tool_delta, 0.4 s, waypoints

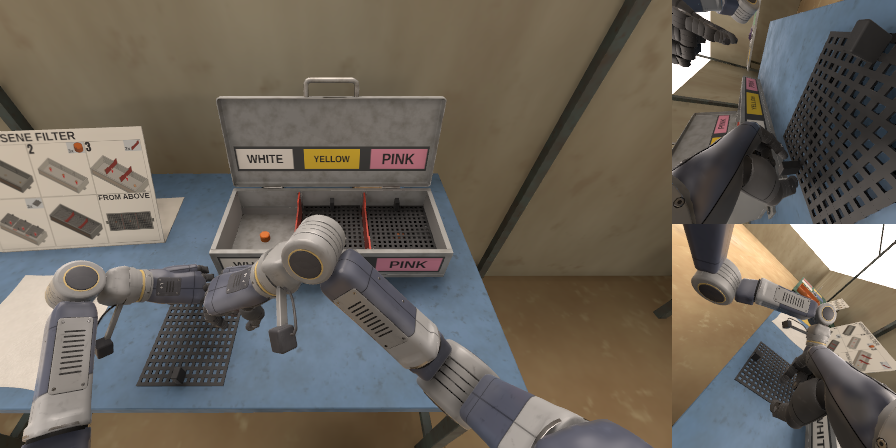R -167 477 236, -14 99 5, -99 -14 -1, 16, tips 15 25 125, 15 68 126, 6 44 74, -10 40 66, -21 40 59. L -294 587 368, 5 83 56, -100 4 2, 16, tips 15 -25 124, 15 -69 126, 6 -43 74, -10 -40 66, -21 -39 60. Base. Head 0 45. Camera 616, 0 71 70, 100 0 0

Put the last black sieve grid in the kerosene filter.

R548580523498510501501t500500500i499501500m500500500r500499500l500500499 L500500500500500500499t500501500i500501500m500500500r500500500l500500500 B500500500
